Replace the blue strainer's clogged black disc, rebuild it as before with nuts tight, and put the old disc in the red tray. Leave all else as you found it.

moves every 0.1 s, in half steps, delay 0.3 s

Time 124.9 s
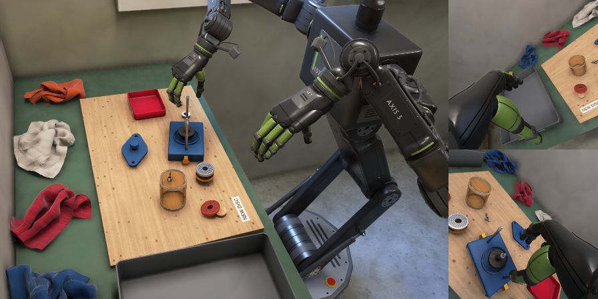C542 R490685508498600499422498438062t515508624i524585625m506585625r490540566l479539560e514625601 L543639412500600501594500534096t515512623i521394624m504394625r487393622l472396602e618633384

hold
hold
hold
R504510501e499498497
R504526501497502501500
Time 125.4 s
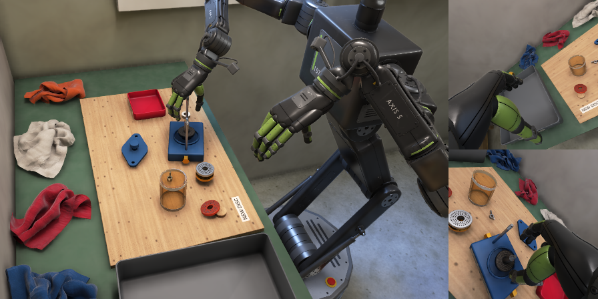C542 R490693505498600498422498438062t515508624i524585625m506585625r490540566l479539560e511630597 L543639413500600500594500534096t515512623i521394624m504394625r487393622l472396602e618633384

R504544501
R503556503
R501558503
R501552503
R501538503500500500500
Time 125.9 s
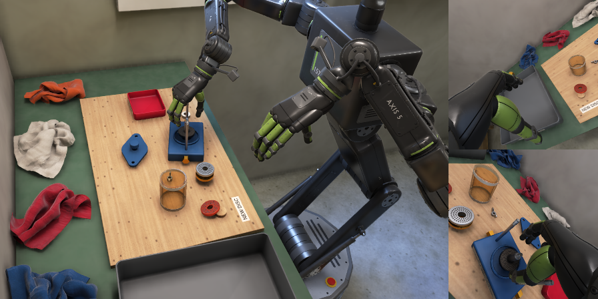C542 R490701505498600497421497438062t515508624i524585625m506585625r490540566l479539560e511632596 L543639413500600500594500534096t515512623i521394624m504394625r487393622l472396602e618633384

R502524501
R502510501
hold
hold
Rt500506500i500494500m500495500
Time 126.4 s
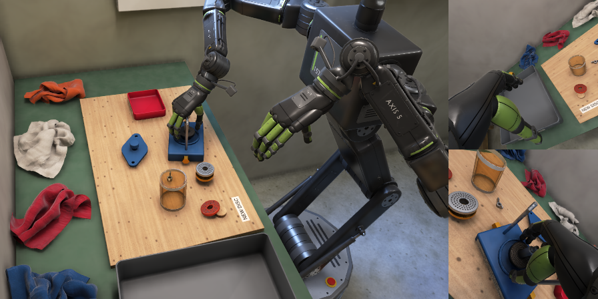C542 R490712505498600498421497438062t515508624i524585625m506585625r490540566l479539560e510640595 L543639413500600500594500534096t515512623i521394624m504394625r487393622l472396602e618633384

hold
Ri500495500m500495500
Rt500504500i500495500m500495500
Rt500504500i500495500m500495500
Rt500499500i500500501m501500500
Rt500510499i499496500m500496499r500500499l500500499
Rt501521496i499491498m500491497r500500497l500500497
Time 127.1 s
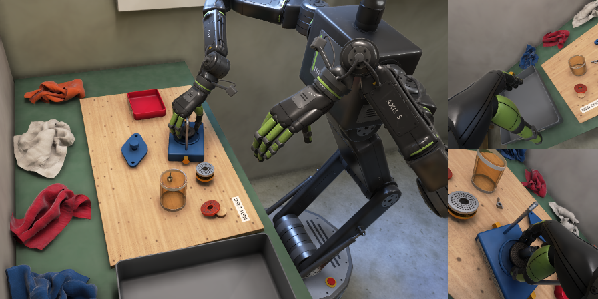C542 R490712505498600498421497438049t515514625i524578625m506579625r490540566l479539560e510640595 L543639413500600501594500534096t515512623i521394624m504394625r487393622l472396602e618633384

Rt502529493i499486497m499486496
Rr500500497l501500497
R502494501t503528493i498484497m500485496r500500497l501501498
R502488501r500500497l501501498e499490497
R500482500r500500497l500500498e499482496
R502478501e500484500
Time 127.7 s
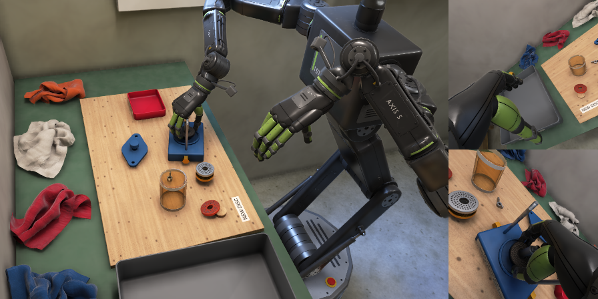C542 R490712505498600498421497438046t515517624i524578625m506578625r490540562l479539556e510640595 L543639413500600500594500534096t515512623i521394624m504394625r487393622l472396602e618633384

R502472501t502529493m500486497r500501497l500500498
R501460503
R501452503
R502448501r499501498l500501499
R502444501
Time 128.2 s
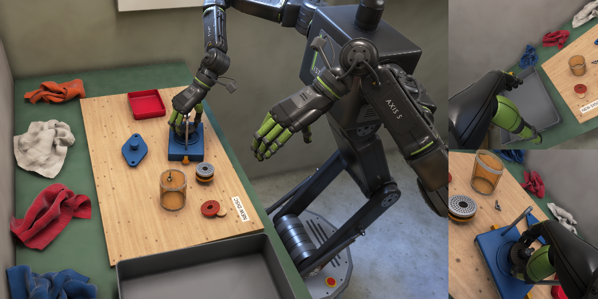C542 R490707505498600498421497438046t515516624i524577625m506578625r491541558l479540553e510636595 L543639413500600500594500534096t515512623i521394624m504394625r487393622l472396602e618633384

R501436503
R500428506m500485496r500502499l500501499
R497428509e511458510
R493430512502496501500
R487442519500494500500
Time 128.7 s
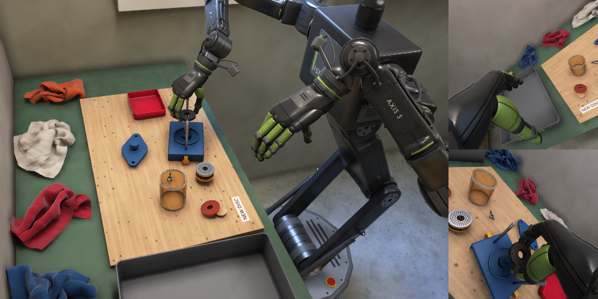C542 R490691505498600497421497438046t515516624i523577625m506578625r490542556l478541552e512629598 L543639413500600500594500534096t515512623i521394624m504394625r487393622l472396602e618633384

R478462530500490500500
R464480546500486500500
R457494554501482498500
R456502556500480500500
R460510551500482500500
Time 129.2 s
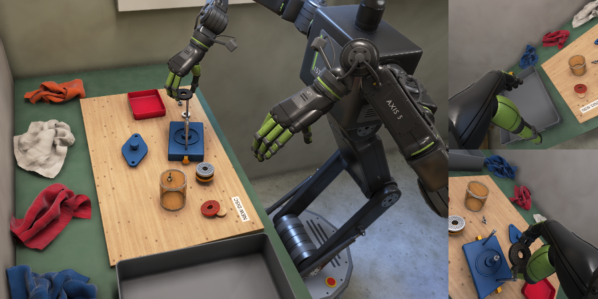C542 R485678512498600498426497432046t515516624i523577625m506578625r490543556l478542551e517624605 L543639413500600501594500534096t515512623i521394624m504394625r487393622l472396602e618633384

R465522545500486500500
R465538543500486500500e510520519
R460552551500482500500e509524516
R452558561499480502500e508528514
R449562564499478502500
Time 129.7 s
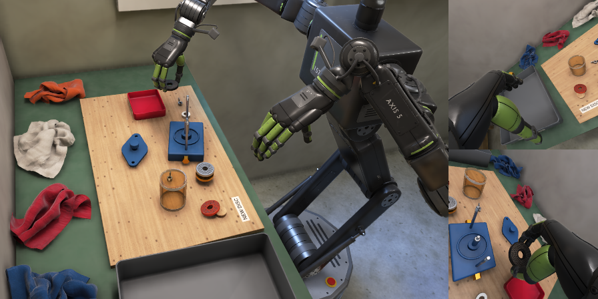C542 R474682524499600497437497423046t515516624i523577625m506578625r490543556l478542551e521628613 L543639413500600500594500534096t515512623i521394624m504394625r487393622l472396602e618633384

R449562564499478502500
R450562563499476502500
R455560554500478500500
R465556543500484500500
R477546528499490502500
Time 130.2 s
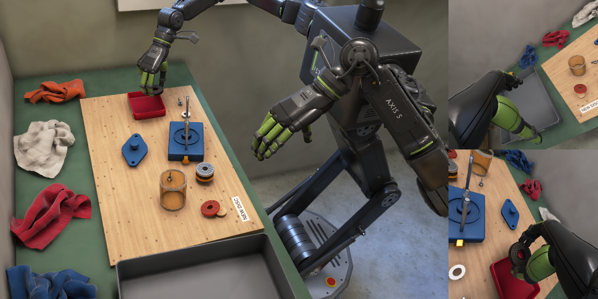C542 R460700541499600497453497412046t515516624i523577625m506578625r490543556l478542551e523636616 L543639413500600500594500534096t515512623i521394624m504394625r487393622l472396602e618633384

R490534516
R499518504
hold
R504498501
hold
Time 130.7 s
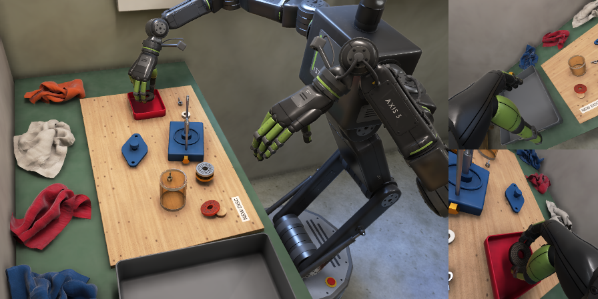C542 R453713550499600496462496407046t515516624i523577625m506578625r490543556l478542551e520645613 L543639413500600500594500534096t515512623i521394624m504394625r487393622l472396602e618633384

R502498501
hold
hold
R503496497
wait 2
R502498501
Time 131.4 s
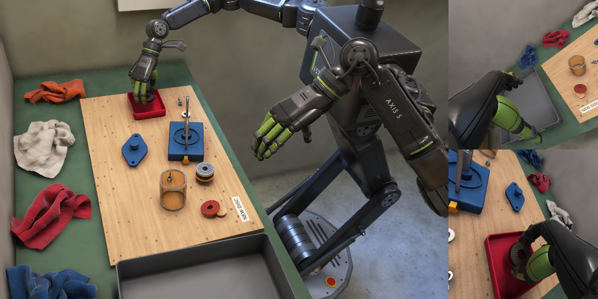C542 R453713550499600497462497407046t515516624i523577625m506578625r490543556l478542551e520645613 L543639413500600500594500534096t515512623i521394624m504394625r487393622l472396602e618633384

hold
R501500503
R502508507
R503518510
R504528508e496508494
R503536503e491510488
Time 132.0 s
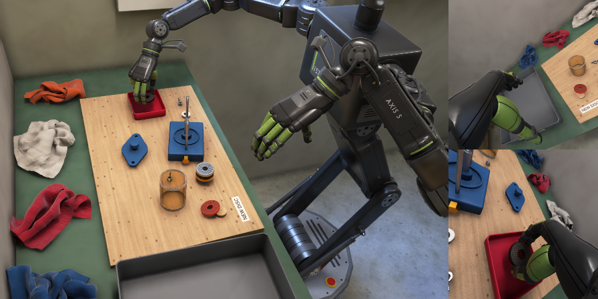C542 R453714550499600497462497407046t515516624i523577625m506578625r490543556l478542551e520646613 L543639413500600500594500534096t515512623i521394624m504394625r487393622l472396602e618633384

R502530501
R502520501
R502508501
hold
hold
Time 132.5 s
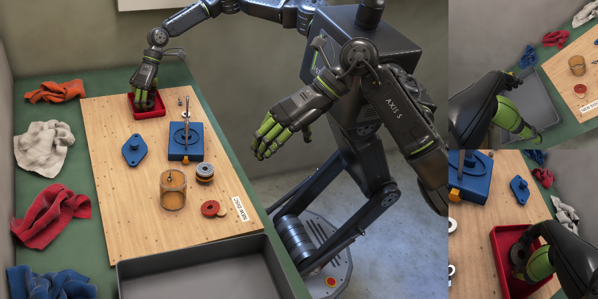C542 R453723551499600497462497407046t515516624i523577625m506578625r490543556l478542551e520649612 L543639413500600500594500534096t515512623i521394624m504394625r487393622l472396602e618633384

hold
Rt501522496i499489499m500489497
Rt500508499i500496500m500496499
Rt500499500i500501500m500501500
Rt500497500i500503500m500503500
Rt500495500i500505500m500505500
Rt500491500i500508500m500507500r500498504l501498502
